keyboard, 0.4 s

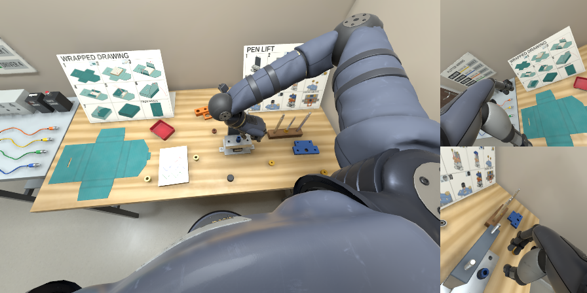R 115 503 330, 5 100 2, 99 -5 14, 26, tips 15 27 124, 24 67 125, 6 67 125, -10 42 63, -22 39 57. L -485 186 237, 0 100 0, 36 0 -93, 96, tips 15 12 123, 23 -106 124, 6 -106 125, -10 -40 66, -21 -39 59. Base. Head -21 61. Camera 643, 0 87 49, 100 0 0

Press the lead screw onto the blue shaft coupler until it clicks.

R> d101 r30 s1 e17 j5 ring 0 0 2 little 0 0 3
